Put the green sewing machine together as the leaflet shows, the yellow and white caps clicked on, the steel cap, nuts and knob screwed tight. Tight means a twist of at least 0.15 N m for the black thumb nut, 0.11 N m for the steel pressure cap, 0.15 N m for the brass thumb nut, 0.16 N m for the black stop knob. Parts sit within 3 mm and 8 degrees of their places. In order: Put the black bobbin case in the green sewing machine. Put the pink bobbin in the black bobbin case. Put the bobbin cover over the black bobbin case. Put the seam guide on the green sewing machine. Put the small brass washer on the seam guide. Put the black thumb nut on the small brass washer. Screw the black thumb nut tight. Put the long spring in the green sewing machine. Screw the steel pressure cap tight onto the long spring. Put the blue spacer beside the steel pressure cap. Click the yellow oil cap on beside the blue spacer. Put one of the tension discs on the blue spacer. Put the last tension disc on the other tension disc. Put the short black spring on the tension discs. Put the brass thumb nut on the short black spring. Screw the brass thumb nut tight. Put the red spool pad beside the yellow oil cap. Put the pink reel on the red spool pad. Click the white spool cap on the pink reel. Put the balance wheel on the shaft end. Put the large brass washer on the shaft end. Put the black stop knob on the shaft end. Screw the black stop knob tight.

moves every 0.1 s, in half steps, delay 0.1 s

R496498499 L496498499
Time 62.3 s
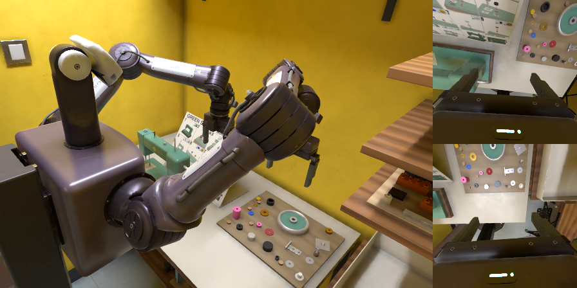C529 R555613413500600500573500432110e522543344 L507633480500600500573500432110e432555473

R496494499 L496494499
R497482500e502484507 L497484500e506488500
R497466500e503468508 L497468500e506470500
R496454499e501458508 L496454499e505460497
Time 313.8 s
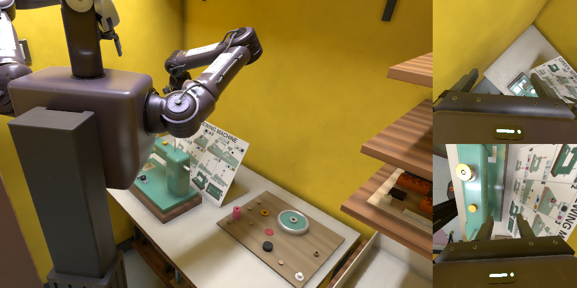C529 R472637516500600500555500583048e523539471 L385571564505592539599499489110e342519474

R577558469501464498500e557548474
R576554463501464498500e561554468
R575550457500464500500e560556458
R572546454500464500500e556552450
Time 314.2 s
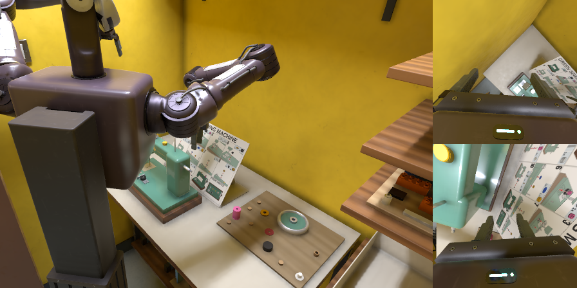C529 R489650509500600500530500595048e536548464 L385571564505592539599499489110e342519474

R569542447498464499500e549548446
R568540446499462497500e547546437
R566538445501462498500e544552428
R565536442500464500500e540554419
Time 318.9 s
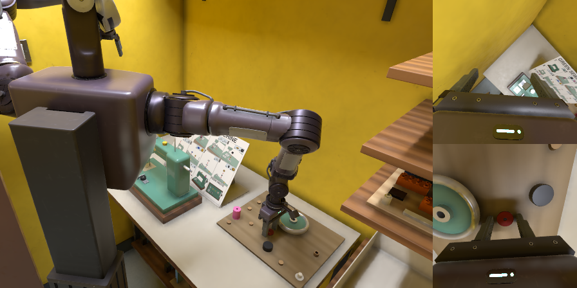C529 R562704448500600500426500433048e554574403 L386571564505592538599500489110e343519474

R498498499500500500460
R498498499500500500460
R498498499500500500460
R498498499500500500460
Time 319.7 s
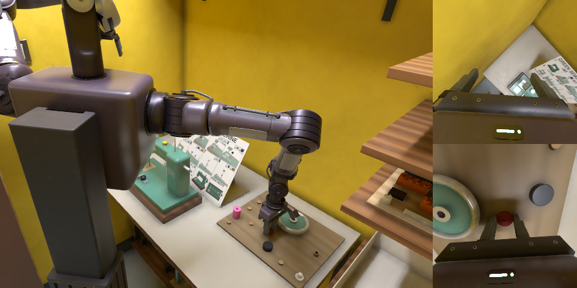C529 R562704448500600500426500433034e554574402 L386571564505592539599500489110e343519474

R496466500
R488442507500496500500
R475422517500488500500e489494462
R454426535499478502500
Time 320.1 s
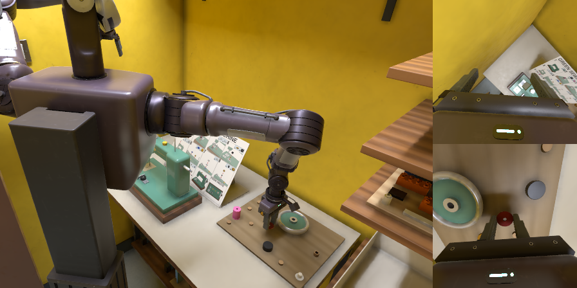C529 R560694449501600500427501431034e553572397 L386571564504592539599500489110e343519474

R434442551499470502500
R424454560500466500500
R422458566500464500500
R420460565500464500500
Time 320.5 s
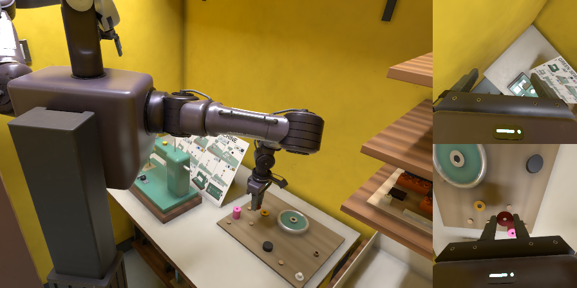C529 R546682461500600500445500417034e553572397 L385571564505592539599500489110e343519474

R421462564500464500500
R421462561500464500500
R421460561500464500500
R421460561500464500500
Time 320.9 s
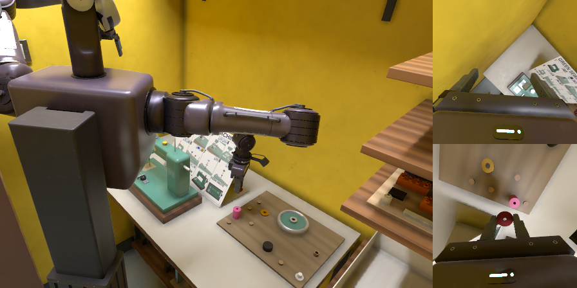C529 R529673475500600500470500405034e556575411 L386571564505592539599500489110e343519474

R420458563500464500500
R419456560500462500500
R421454556500462500500e485496602
R419450553500464500500e479478600
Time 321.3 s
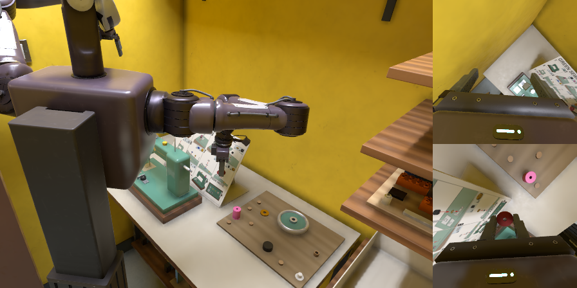C529 R511664489500600500499500400034e555578431 L386571564504592539599500489110e343519474

R419444548500464500500e469460597
R419440538500464500500e462446590
R419436531500464500500e457432579
R422430519500464500500e452422564
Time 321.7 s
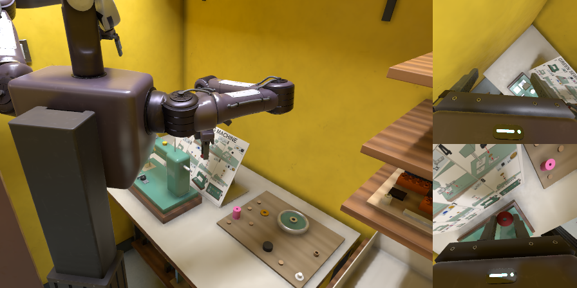C529 R494652500501600500526500404034e549569451 L385571564505592538599500489110e342519474

R423424505500464500500e451414547
R427422489499464502500e451410528
R429426474499464502500e452408512
R437436462500466500500e453412499
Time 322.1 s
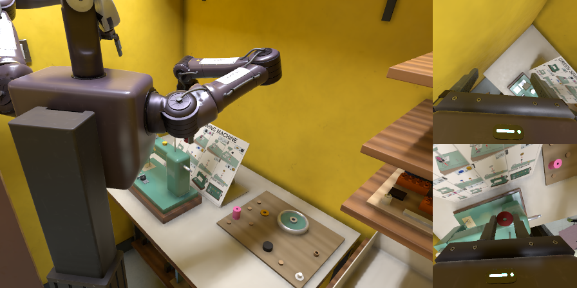C529 R477635500500600500552500415034e538551461 L385571564505592539599500489110e343519474

R447448457500470500500e459422486
R464468463499480502500e474452488
R480490475499488502500
R490504489
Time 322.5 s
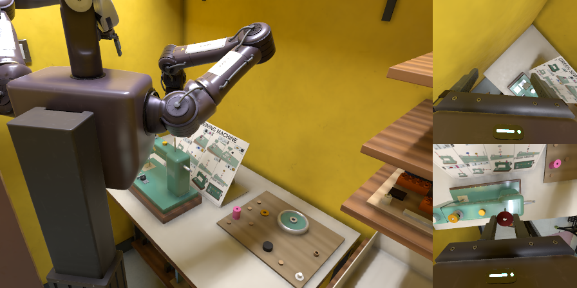C529 R467626492501600500568500426034e530534459 L385571564505592539599499489110e343519474

R498508496
R501504498
hold
hold
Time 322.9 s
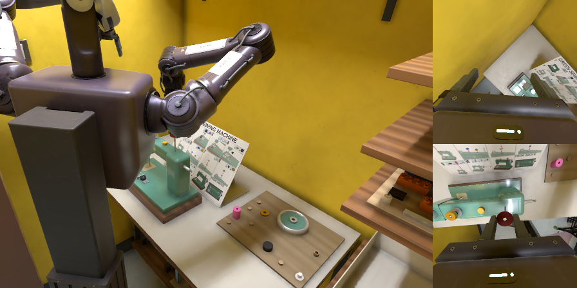C529 R466627491500600500569500427034e530534460 L385571564505592538599500489110e343519474

hold
hold
R501500498
hold
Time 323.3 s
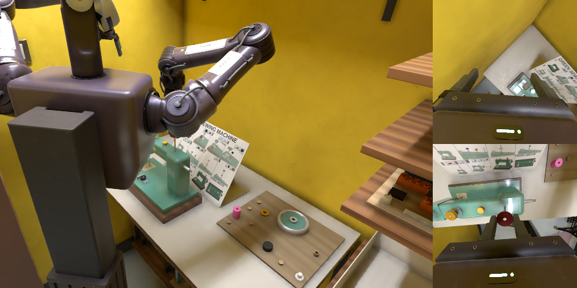C529 R466627491500600500569500427034e530535460 L385571564505592539599499489110e343519474

hold
hold
R499504497
R501510498
R501512498
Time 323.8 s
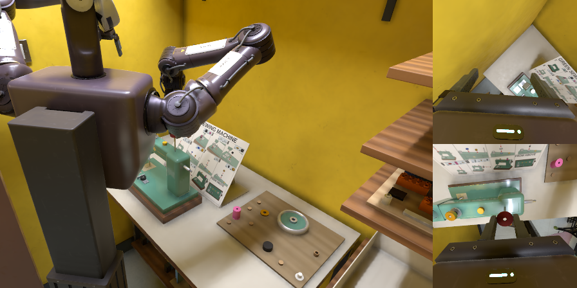C529 R466628491500600500569500427034e530535460 L385571564505592539599499489110e343519474

R499514497
R499524497
R499534497
R499544497
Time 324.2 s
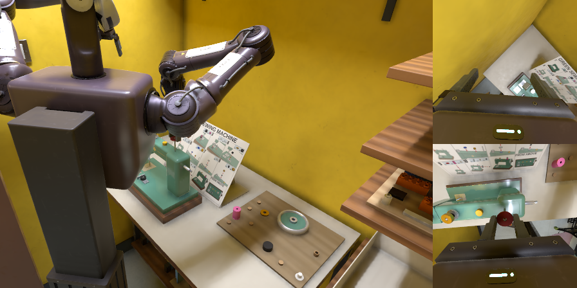C529 R467632491500600500569500427034e530537462 L385571564505592539599499489110e343519474

R501548498
R501544498
R499538497
R499522497
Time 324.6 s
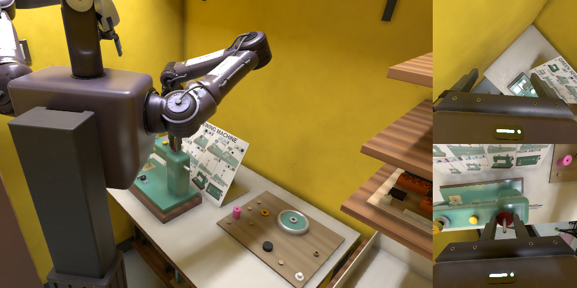C529 R467642491500600500569500427034e529541466 L385571564505592539599499489110e343519474

hold
hold
R499498497500498500510
hold
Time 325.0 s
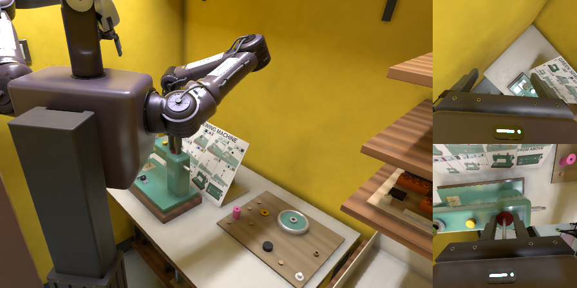C529 R467645491500600500569500428034e529543468 L385571564505592539599499489110e343519474

hold
hold
R499496497
R499486497e497488493
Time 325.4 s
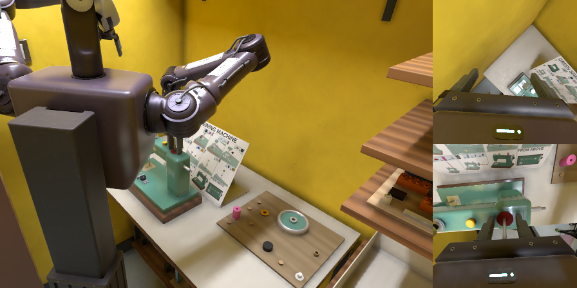C529 R467645491500600500569500428044e529542468 L385571564505592539599499489110e343519474

R499472497
R499454497
R499440497
R499436497
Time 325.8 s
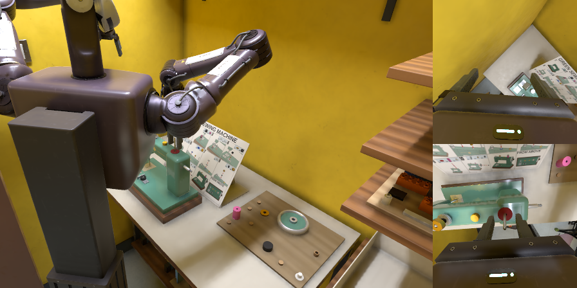C529 R467637491500600500569500428044e529539465 L385571564505592539599499489110e343519474

R501436498500502500500
R510446499500504500500
R521460504500508500500
R543484511500514500500
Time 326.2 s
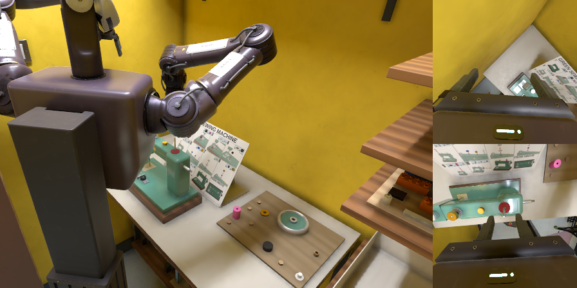C529 R469624492500600500567500425044e532535457 L385571564505592539599499489110e343519474

R562508514500522500500e531516474
R569540515500528500500e530528483
R564566515500528500500
R557582508501526498500
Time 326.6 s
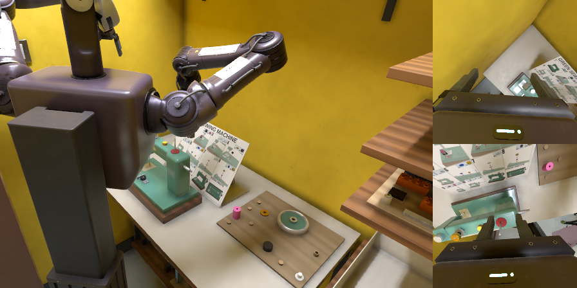C529 R481630495500600500553500416044e538538453 L385571564505592539599499489110e343519474

R552586497501526498500
R551582483500530500500
R555576469500532500500
R561570461503532499500e540566452
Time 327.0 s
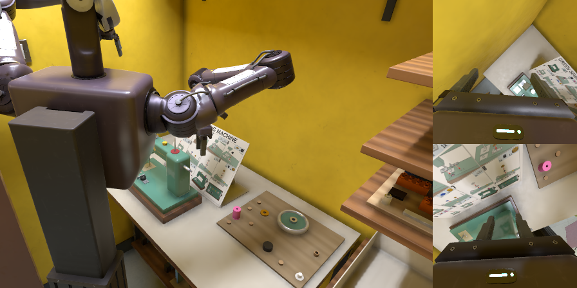C529 R495650493500600499531499405044e547553448 L385571564505592538599499489110e343519474

R563566457503534499500e543582437
R565562451500534500500e535584427
R566560449500534500500e527572417
R567556448500536500500e519556415
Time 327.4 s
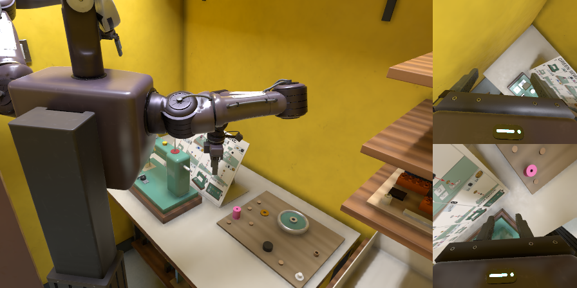C529 R508663484499600500508500400044e554567436 L386571564505592539599500489110e343519474

R565554447501536498500e507540414
R563554445501534498500e501530420
R562556447500532500500e498518432
R553560453500528500500e497506456
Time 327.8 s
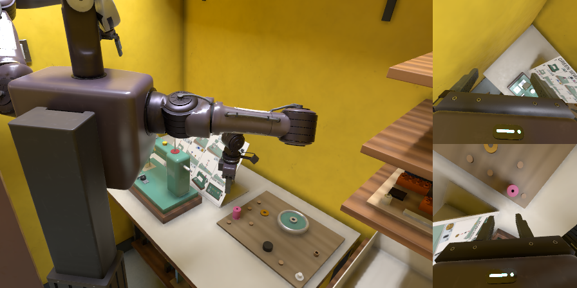C529 R523676473500600500481500402044e556577415 L386571564505592539599500489110e343519474

R543562463501524498500e498500480
R526550478501514498500e500498500
R508532491500506500500e501500513
R499514497e503500514
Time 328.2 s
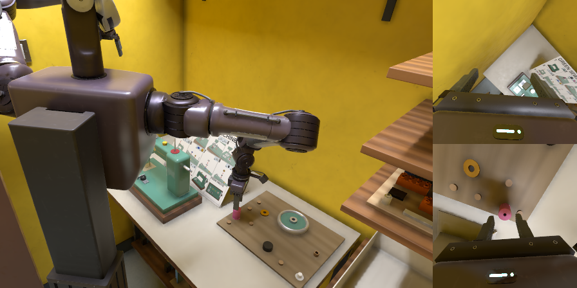C529 R531688466500600500467500406044e555578409 L386571564505592539599500489110e343519474

Re502498508
hold
hold
hold
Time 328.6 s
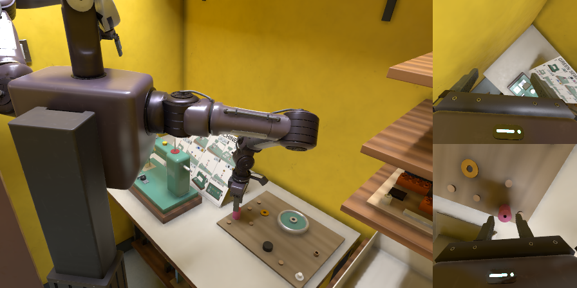C529 R531690466500600500467500406044e555577410 L385571564505592539599500489110e343519474

hold
hold
R497498501
hold
hold
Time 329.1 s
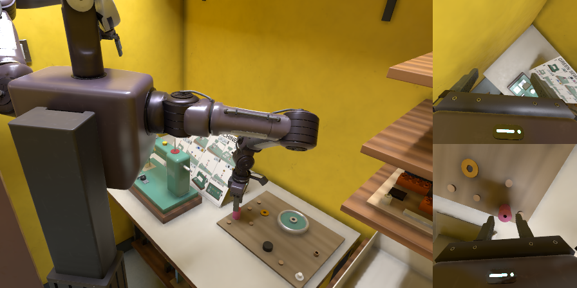C529 R531690466500600500467500406044e555577410 L386571564505592539599500489110e343519474

hold
R498506496
R498516496
R497526498
R497528498
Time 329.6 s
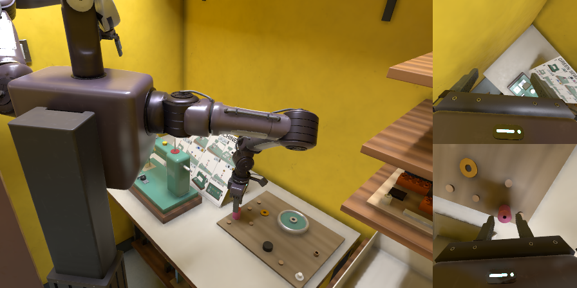C529 R531691466500600500467500406044e556577411 L386571564505592539599500489110e343519474

R498524499
R498518499
hold
hold
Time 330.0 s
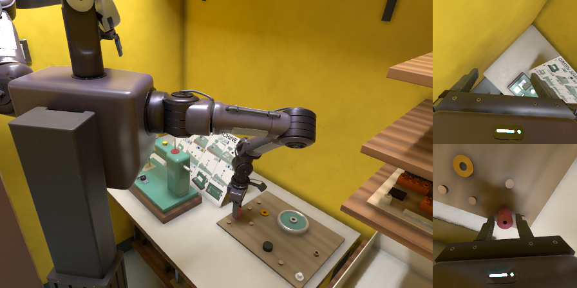C529 R531697466500600500467500406044e556578416 L386571564505592538599500489110e343519474

R499498497
hold
R498500499500500500460
R498498499500500500460
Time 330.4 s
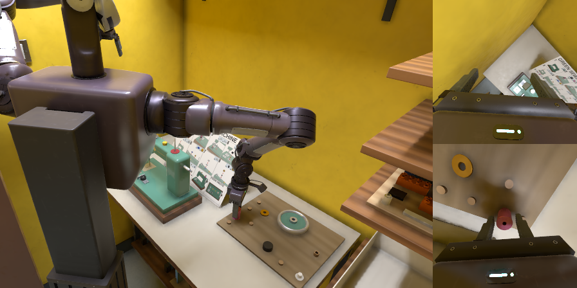C529 R531698466500600500467500406044e556578416 L386571564505592539599500489110e343519474

R498498499500500500460
R498498499500500500461
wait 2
R497496498
R497484498
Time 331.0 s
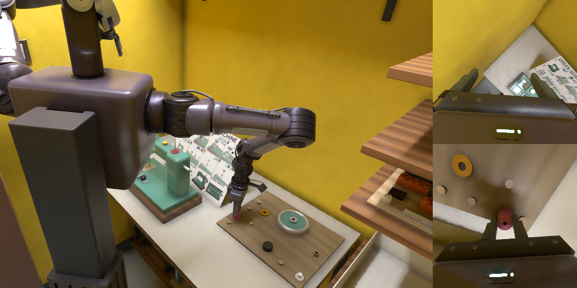C529 R531698466500600500467500406030e556578416 L386571564505592539599500489110e343519474

R498468499
R492442505501498498500
R483422515501492498500
R466420531500484500500
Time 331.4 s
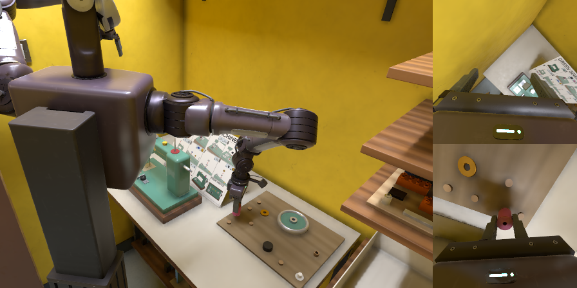C529 R530688467500600501468501405030e555577410 L386571564505592539599500489110e343519474

R451426547499476502500
R443434559498472499500
R439440563498470499500
R437442562500468500500
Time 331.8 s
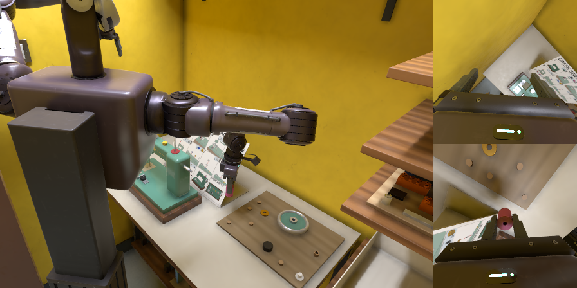C529 R521674476500600500483500401030e556577418 L385571564505592539599500489110e343519474

R436442559500468500500
R435442558500470500500
R433440557500468500500e477472592
R431438553500466500500e469454589
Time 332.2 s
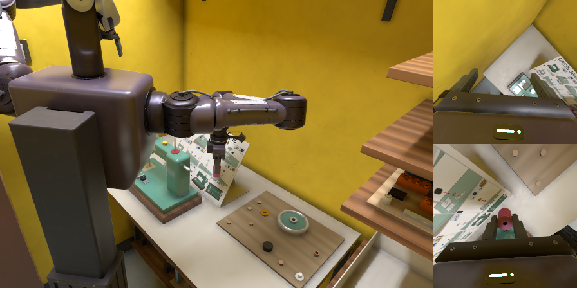C529 R505660492500600500510500401030e552572442 L386571564505592539599500489110e343519474

R431438549500468500500e463434581
R430436543500466500500e454422572
R427432532500464500500e447414561
R426430512502466501500e445412541
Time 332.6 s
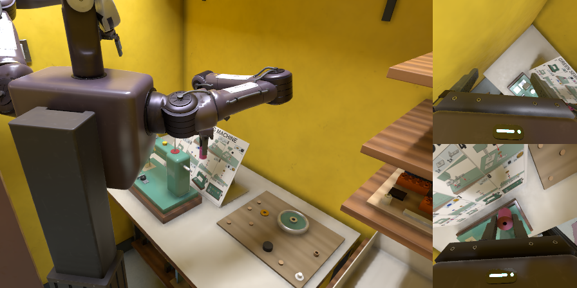C529 R490646502500600500537500407030e542556458 L385571564505592538599500489110e343519474

R427428491502466501500e446412522
R430426472500468500500e456426510
R437426462499472502500e462434497
R448434455499476502500e473446487
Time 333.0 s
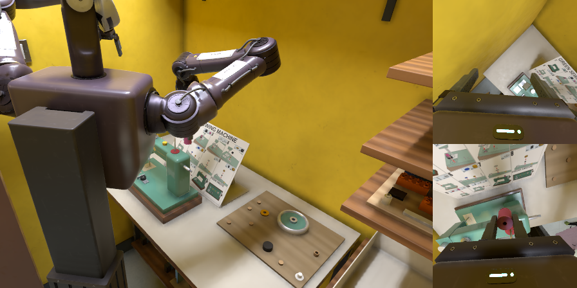C529 R476632501500600501556500417030e535542460 L385571564505592539599499489110e343519474

R461446454500480500500e483464486
R475466465500488500500
R485486479499494502500
R495500490
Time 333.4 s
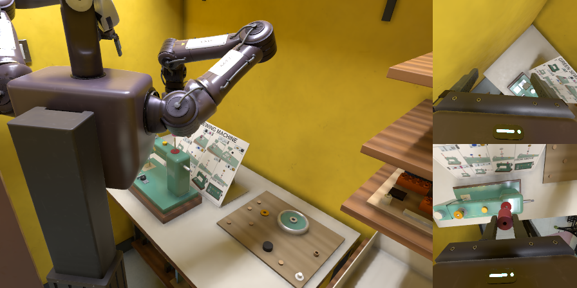C529 R467620492500600501568500427030e531533457 L385571564505592539599499489110e343519474

R498506496
R499506497
hold
hold
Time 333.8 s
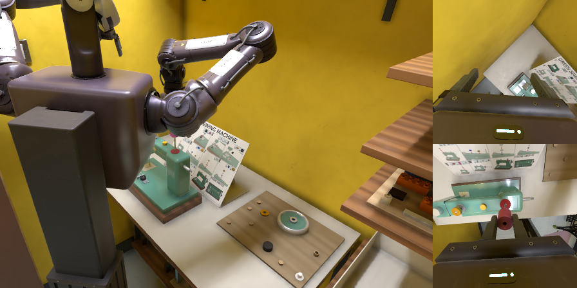C529 R466621491500600500569500427030e531533457 L385571564505592538599500489110e343519474

hold
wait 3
R501500498
hold
hold
